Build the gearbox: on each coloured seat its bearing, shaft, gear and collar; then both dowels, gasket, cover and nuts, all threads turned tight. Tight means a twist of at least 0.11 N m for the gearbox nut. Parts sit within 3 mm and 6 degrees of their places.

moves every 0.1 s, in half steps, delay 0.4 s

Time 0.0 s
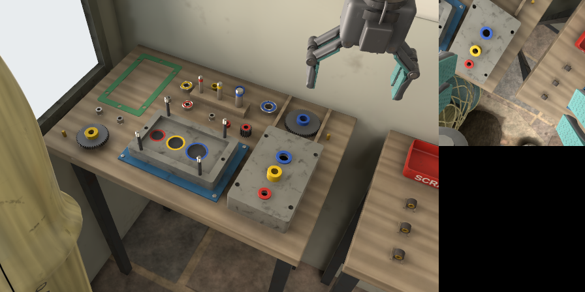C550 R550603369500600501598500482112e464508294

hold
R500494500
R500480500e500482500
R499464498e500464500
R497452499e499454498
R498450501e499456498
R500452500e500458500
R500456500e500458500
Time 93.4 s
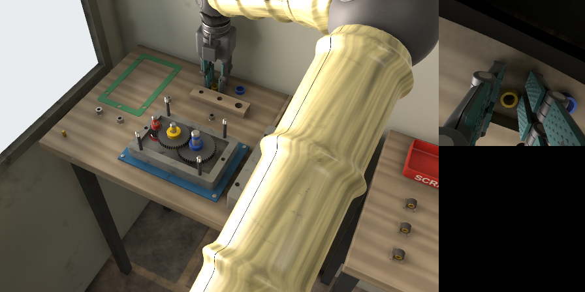C550 R497670446500600500595500469018e543561347

R499482496
R497462491
R488446470500502500500e509462476
R478442446500504500500e516452465
R472440429500506500500e516440454
R468442418498506501500e515438451
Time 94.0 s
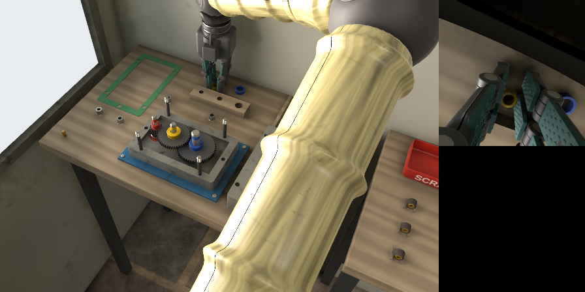C550 R497669445500600500595500469018e543561347

R465448410497506499500e514442449
R465452409497506499500e514444449
R464456407498508501500e512446449
R464458407498508501500e510448448
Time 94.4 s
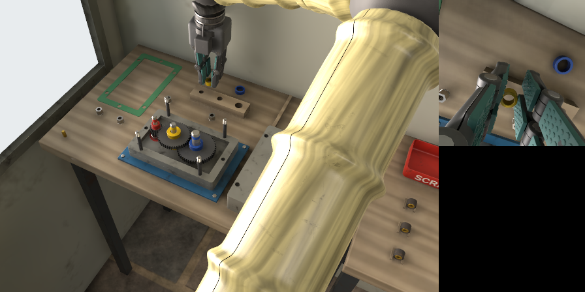C550 R492655433500600501594500465018e547547336

R465464409498506501500e507454451
R467470414498506501500e504460456
R474488431e502472470
R481504451498504501500e501486485
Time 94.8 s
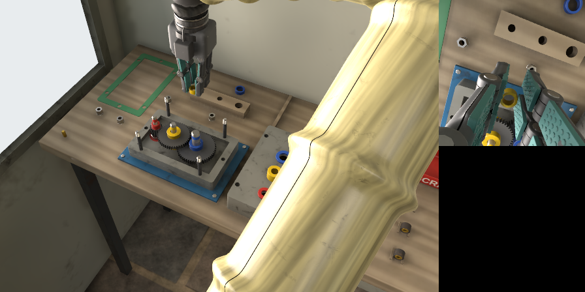C550 R485646416500600501592500461018e549537328

R490518476
R495522491
R499516498
hold
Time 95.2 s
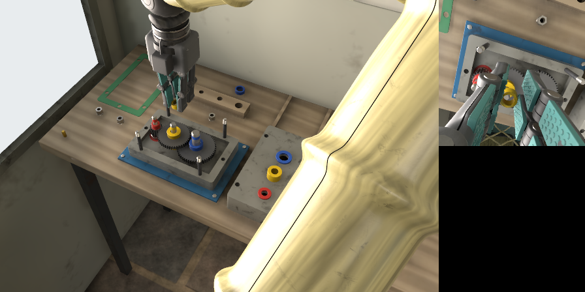C550 R478640398500600501591500458018e550528319

hold
hold
R498510501
R498518501
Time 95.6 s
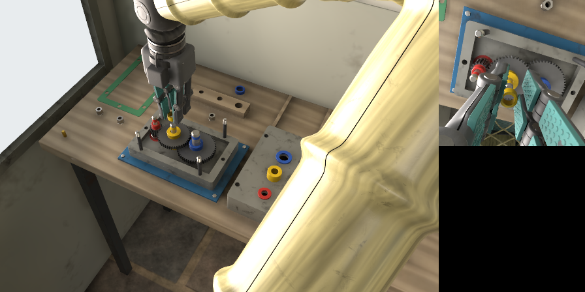C550 R477644395500600500590500457018e549528319

R498518501
R498512501
R500512500
R500516500e503510508
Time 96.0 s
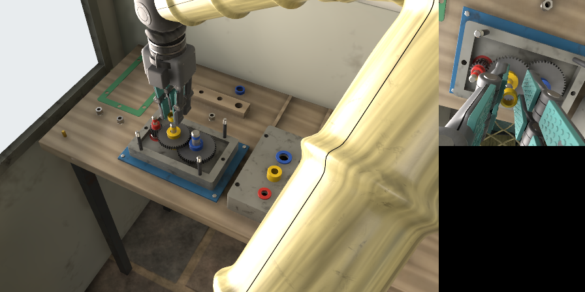C550 R477645395500600500590500457018e549529319

R500522500e502514512
R500526500
R499522498
R499514498
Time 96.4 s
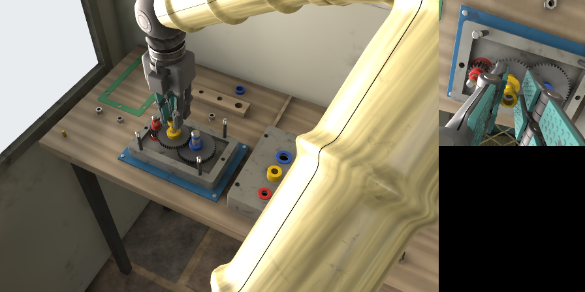C550 R477648395500600500590500457018e548529321

R500506500
R500502500
hold
hold
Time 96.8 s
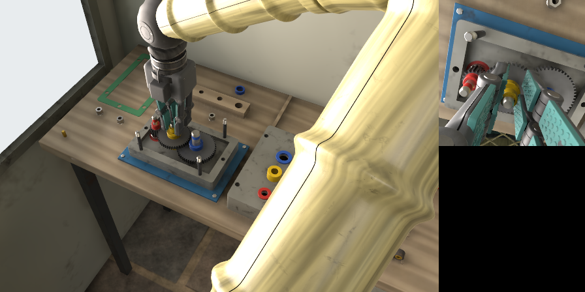C550 R477653395500600500590500457018e548532323

R498500501500500500510
R498496501500500500509
R501484504
R508470512
R525468531e515506493
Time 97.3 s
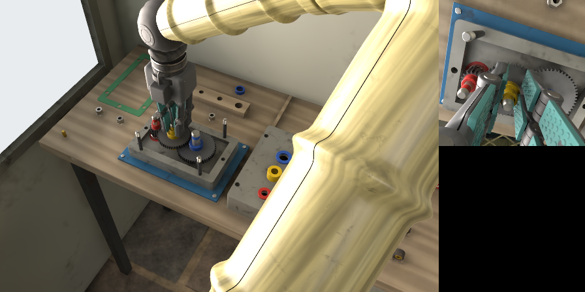C550 R477654395500600500590500457018e548532323

R541476554e518518502
R554486572e517528511
R559492579e512530517
R562496582e508534523
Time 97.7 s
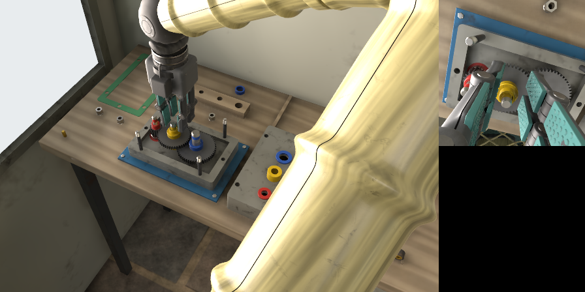C550 R478650397500600500590500457027e548531322

R562498582500500500506e504532524
R562502582e501536529
R559506581e500538530
R555514576e496540533
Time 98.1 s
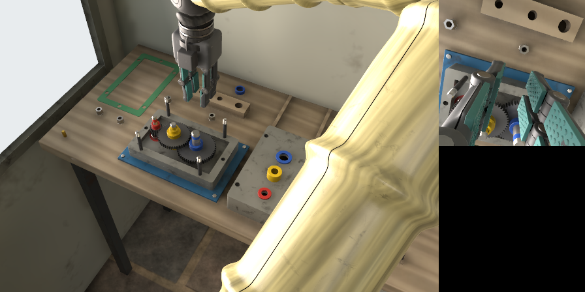C550 R492646415500600500590500457027e553538325

R551522569e495540534
R536530549e494534527
R520534527e496526520
R506532511e498518513
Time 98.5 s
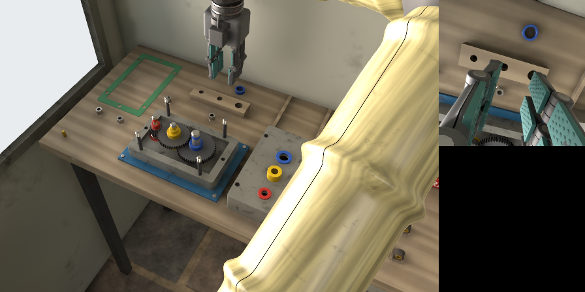C550 R504647430499600499590500457033e553544330

R499524504
R497514499
hold
hold
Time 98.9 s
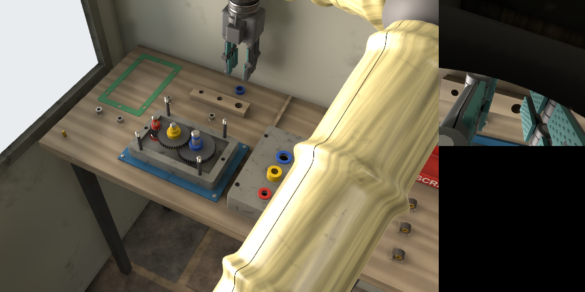C550 R511655439500600499590500457033e552553336

hold
R501530504
R504558507
R504560505e499530517
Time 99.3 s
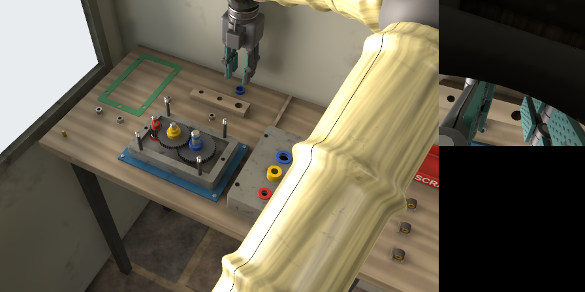C550 R511656439500600500590500457033e552553337

R501542502e504526511
R501528502
R501520502498498501466
R500510500
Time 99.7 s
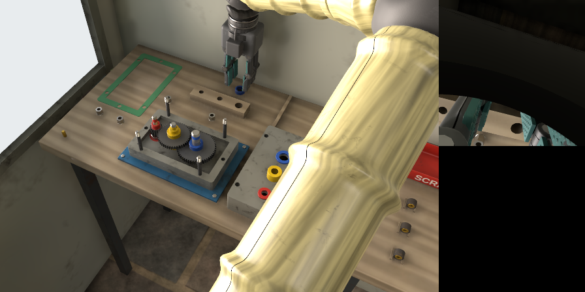C550 R511665440500600501590500456033e552557339

R500504500496500501500
hold
hold
hold
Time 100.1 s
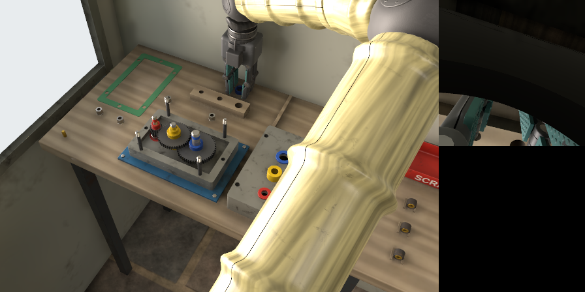C550 R511669440501600501590500457022e552559340

R499484496
R494464487
R483446463
R472440438e517450456
R465440421e521444449
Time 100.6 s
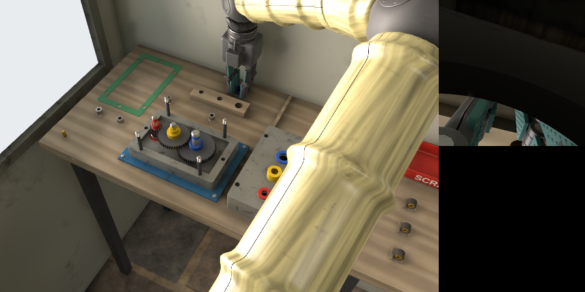C550 R511669440501600501590500457021e552559340

R460442412e519444445
R458444409e516444442
R457446405e512446443
R457448405e512450443
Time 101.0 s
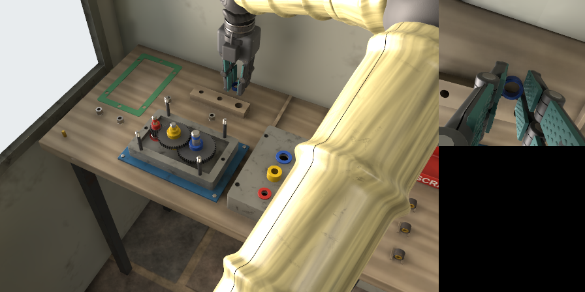C550 R507658431500600500590500457021e555548331

R457452405e510452444
R459460404e509458446
R460470408e507464451
R467492427e504478469
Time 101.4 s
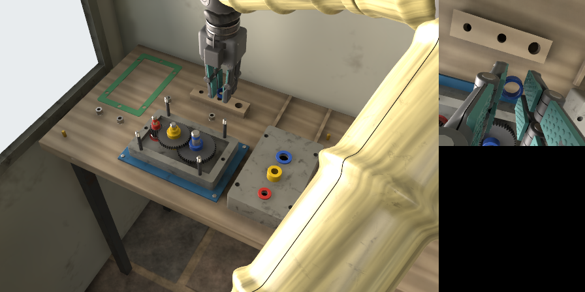C550 R499648414500600501590500457021e557539322

R477512451
R488526477
R496526493
R499516498
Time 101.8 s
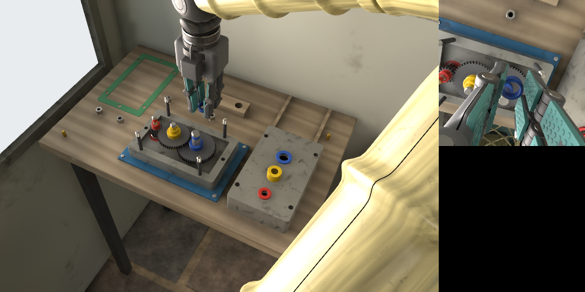C550 R491639394500600500590500457021e559529310

hold
hold
hold
R497508499503500501500
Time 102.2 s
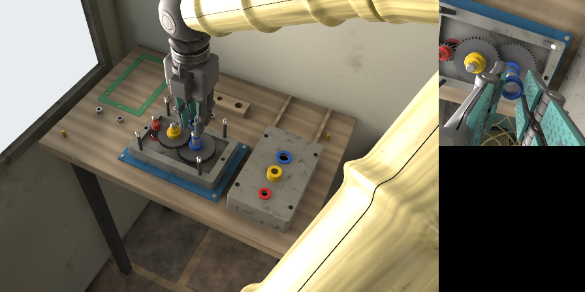C550 R488644387500600499590500457021e558529310

R497516499
R497516499
R498514501502500499500
R500514500e504508505
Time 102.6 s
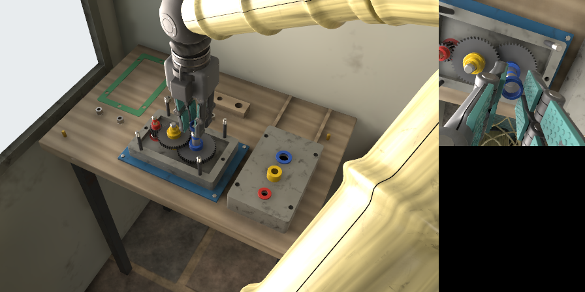C550 R488644387500600500590500457021e558529310

R500516500
R500530500
R498540501
R498532501
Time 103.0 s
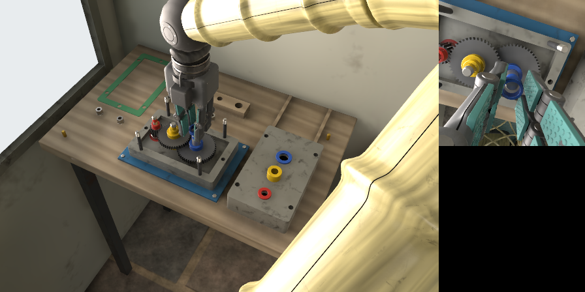C550 R487647387500600501590501457021e558529311

R499518498
R499508498
hold
hold
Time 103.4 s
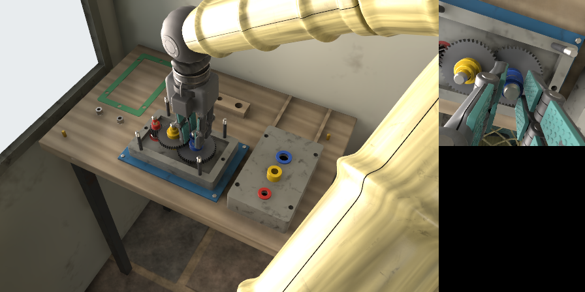C550 R487654387500600501590501457021e558531314

R500502500500500500510
R500498500500500500509
R500484500500498500500e510502492
R502464499500494500500
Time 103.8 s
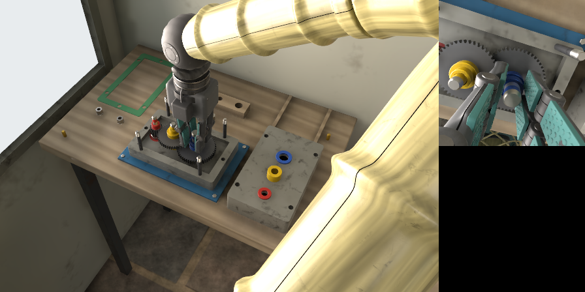C550 R487656387500600501590501457021e557532315

R511444502500482500500
R525430504500470500500e535500459
R550430510500460500500e552514453
R575442515498456501500e558524453
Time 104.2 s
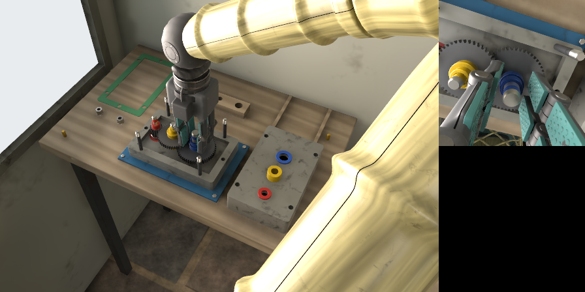C550 R487655387500600501590501457030e558532314

R589462520498454501500e559534457
R598478522499452498500e559542461
R602494520499452498500e554546467
R602504520499452498489e549546471
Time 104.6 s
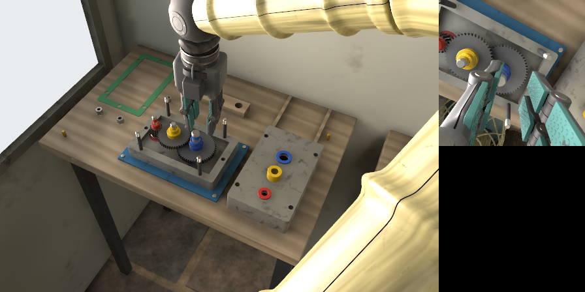C550 R493641388500600501597501476030e565532306

R600512521499454498500e544548474
R600516521499454498500e540546476
R600518521499452498500e535544480
R598520522502452499500e532542483
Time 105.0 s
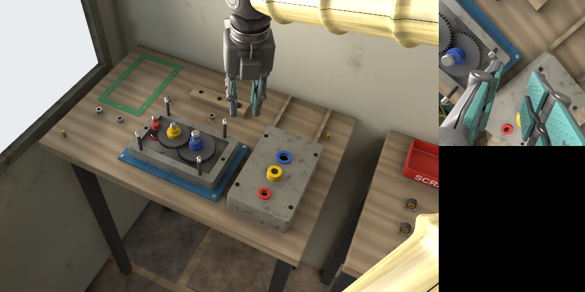C550 R514635392499600501599501512030e578541297

R598524522502454499500e528540484
R596530520499454498500e526542489
R589534518499456498500
R577538516501460497500
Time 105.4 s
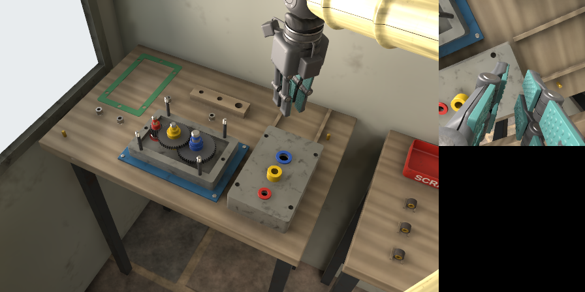C550 R536638396499600500589501545019e587551292

R552540510501468497500
R527538506499476498500
R510532503
R501524502502496499500e505516502
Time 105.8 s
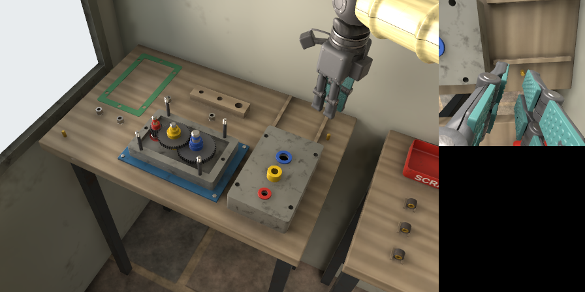C550 R557645401499600500569501572019e592560289

R497512499
hold
hold
hold
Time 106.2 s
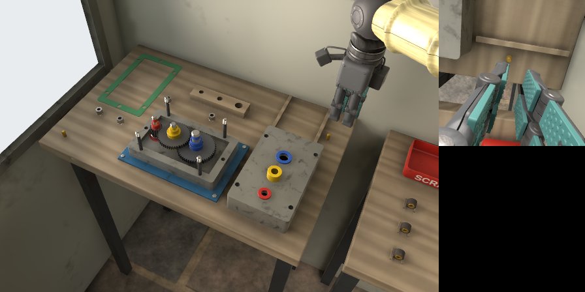C550 R565653402500600499555501584019e594564290

hold
R494530494
R489560487498502501500
R492560490
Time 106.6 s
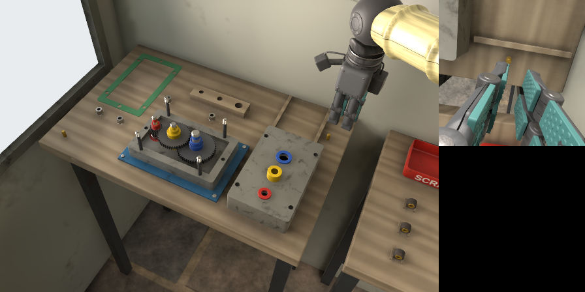C550 R565655402500600501555500584019e595566290

R497540497
R497524499
R497516499e503512503
hold
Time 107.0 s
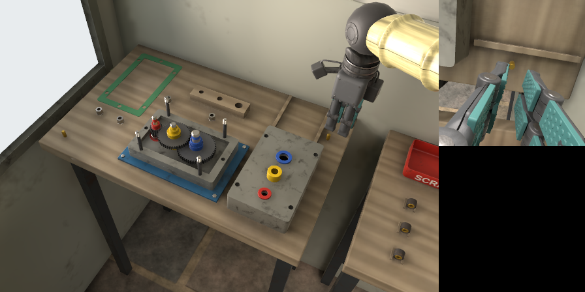C550 R563661401500600500555500584019e595568291

hold
hold
R498498501499500498481
hold
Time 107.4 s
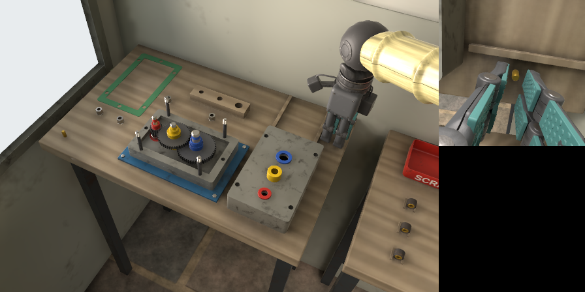C550 R563668400500600500555501583019e595570292

hold
R499500498
hold
hold
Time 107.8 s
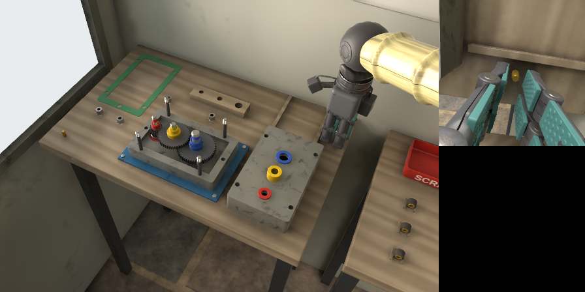C550 R563668400500600499555501583018e595570292

hold
R498482501
R495462498500498500500
R478444493
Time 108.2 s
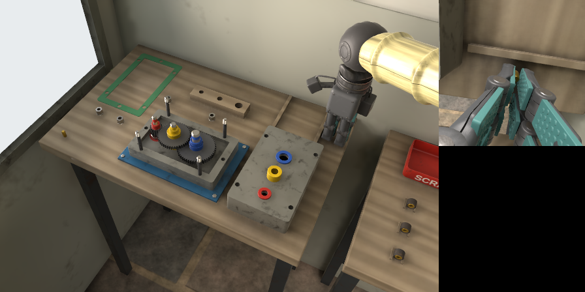C550 R563668400500600499555500583006e595570292

R459438486500496500500e499478484
R437442477500494500500e495476487
R420454470500494500500e493474492
R408466466500494500500e489474499
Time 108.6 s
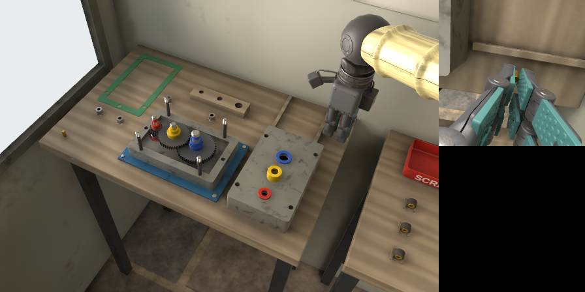C550 R563663400500600500555500584006e595568291

R403476463498494501500e487474505
R401484464e485478511
R401490464499496503500e482478517
R401494464499494503500e481476519
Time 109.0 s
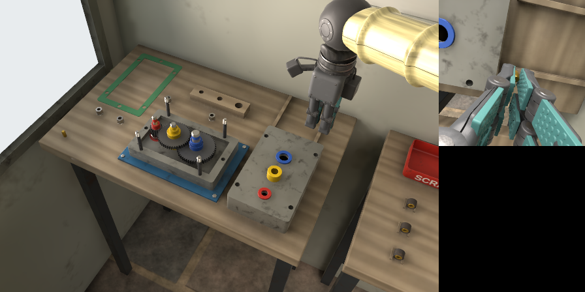C550 R546651394501600500551499586006e593561288

R403496463500494500500e478476522
R406502465500494500500e477480527
R415508468499494503500
R437518477499496503500
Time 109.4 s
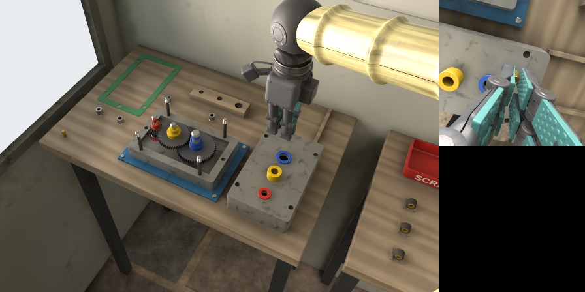C550 R525648386500600500548500588006e589556292

R459526486
R480528492
R495524498
R500514500
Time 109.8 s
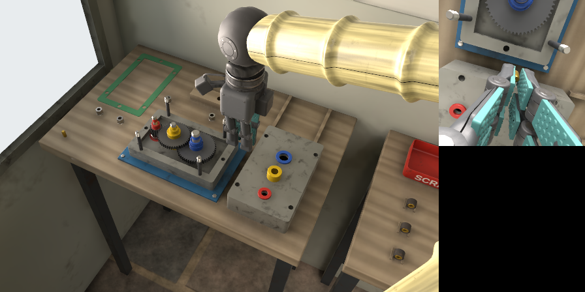C550 R508649380500600500544500590006e585552296

hold
hold
hold
R500508500
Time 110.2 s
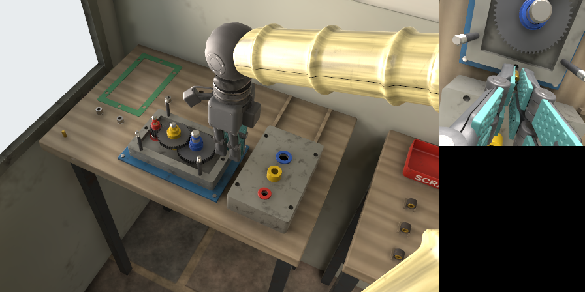C550 R505655378500600499544501590006e583552300

R499516498500498500500
R497516499e501512508
R498512501
R500512500
R500512500
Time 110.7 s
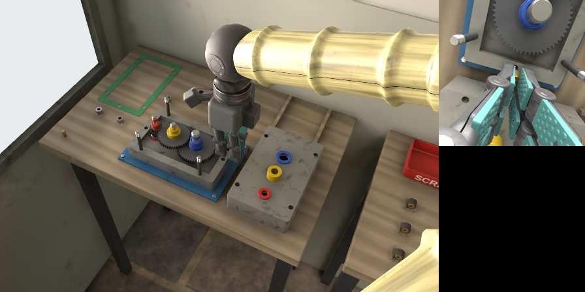C550 R505656379500600500544500590006e583553300

R500508500
hold
hold
R499510498
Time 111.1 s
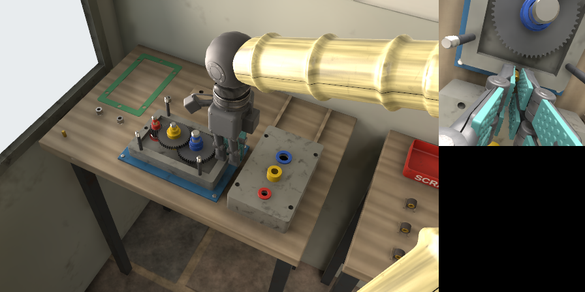C550 R505659379500600500543501590006e584554301

R499516498499500498510
R500506500
R500492500
R500478500
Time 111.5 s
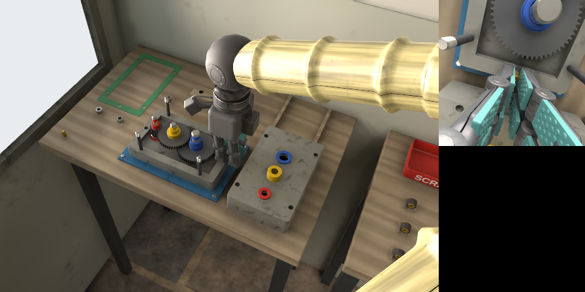C550 R505660379500600500543500590006e584555302

R499470498
R498480501e504496492
R498492501e505504496
Re504504499
